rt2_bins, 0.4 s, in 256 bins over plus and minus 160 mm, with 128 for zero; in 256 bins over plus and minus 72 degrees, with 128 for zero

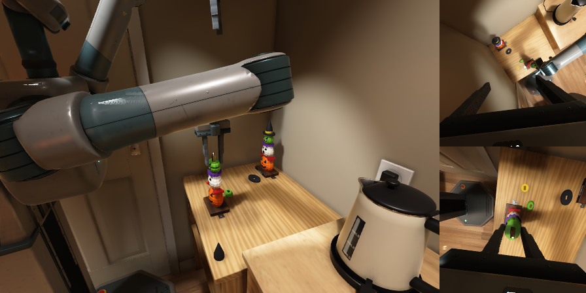R 504 9 223, 0 0 -100, 100 -7 0, 46. L 613 180 713, 6 -3 -100, -48 -88 0, 128. Base. Camera 253 -659 577, 36 85 -38, 92 -40 -3

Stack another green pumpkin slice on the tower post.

0 128 127 127 128 128 128 142 128 128 128 128 128 128 0 128 128 128
